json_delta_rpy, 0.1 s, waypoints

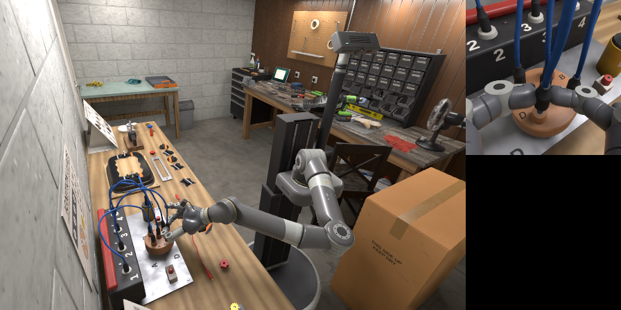R 93 -694 132, -41 -80 -45, -89 45 0, 10, tips 0 -18 156, 30 94 177, 0 15 159, -30 97 176. Base. Camera 818 -740 867, -80 35 -49, 37 93 5

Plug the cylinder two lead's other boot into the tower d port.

{"arm": {"position": {"x": -1.8, "y": -4.8, "z": -8.3}, "rotation": {"roll": 1.7, "pitch": 1.9, "yaw": 0.0}, "grip": 0.00, "thumb": {"thumb_x": 0.0, "thumb_y": 15.3, "thumb_z": -9.0}, "middle": {"middle_x": 0.0, "middle_y": -26.1, "middle_z": -16.4}, "ring": {"ring_x": 0.0, "ring_y": -0.5, "ring_z": 0.3}}, "base": {"forward": 0.6, "left": 0.0, "turn_left": 0.0}}
